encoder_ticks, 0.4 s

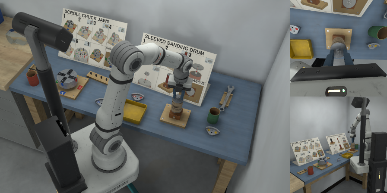R joints -7 13 117 0 50 -35, 491 54 1029, 0 0 -100, 68 -73 0, 27. Torso joints 506. Base. Camera -233 -716 2203, 37 55 -75, 84 -55 1
1965,2191,3379,2045,2620,1645,27,506,0,0,2048

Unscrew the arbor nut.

1965,2194,3377,2044,2622,2236,27,506,0,0,2048
